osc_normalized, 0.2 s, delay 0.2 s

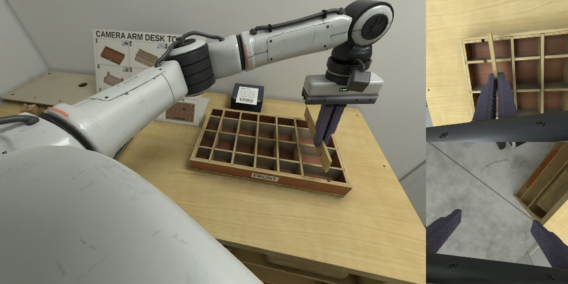R 335 -368 161, 0 0 -100, 53 85 0, 128. L 565 67 122, 0 -14 -99, -53 84 -12, 5. Base. Head 41 46. Camera 131 53 464, 52 46 -72, 66 -75 0

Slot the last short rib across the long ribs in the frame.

[0.000, 0.000, 0.000, 0.000, 0.000, 0.000, -1.00, 0.012, -0.010, -0.058, 0.000, 0.000, 0.000, 1.00, 0.000, 0.000, 0.000, 0.000, 0.000]
